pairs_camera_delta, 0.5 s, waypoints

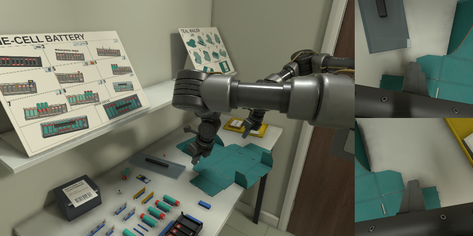R 357 95 1197, -22 76 61, 76 -25 60, 0. L 74 189 975, -23 76 61, 76 -26 60, 0. Base. Camera 613, 0 -92 -39

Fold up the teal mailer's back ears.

R: position x=-17 y=+11 z=+7 rotation rx=-0.1 ry=-1.7 rz=-0.9 grip=+1 | L: position x=-4 y=+14 z=+1 rotation rx=-0.2 ry=-1.9 rz=-0.9
